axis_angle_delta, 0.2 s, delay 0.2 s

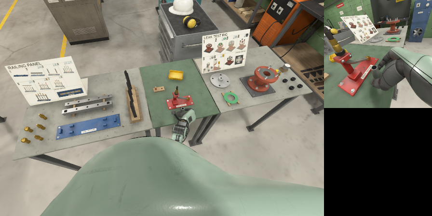R 554 -286 901, 70 8 -71, 15 -99 3, 22, tips 20 28 149, 20 85 151, 8 53 82, -14 51 73. Base. Camera 96 -17 1791, 50 -13 -86, -24 -97 0

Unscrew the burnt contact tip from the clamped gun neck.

position: -0.2 -0.1 1.8; gripper: 2.3; thumb: 0.0 0.0 0.0; index: 0.0 0.0 0.0; middle: -0.1 0.0 0.6; ring: 0.0 -0.2 0.7
base: 0.0 0.0 0.0
